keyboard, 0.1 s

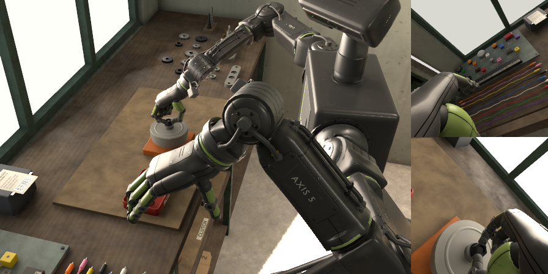R -108 870 1253, 1 100 0, -100 1 3, 6, tips 18 32 106, 18 61 109, 6 45 63, -10 42 56, -22 42 51. L -38 519 519, 0 100 0, 99 0 -12, 96, tips 15 12 123, 21 -106 124, 4 -106 125, -13 -107 122, -28 -104 102. Base. Camera 976, 1 59 81, 100 -1 0

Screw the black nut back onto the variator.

R> d1 e11 x6
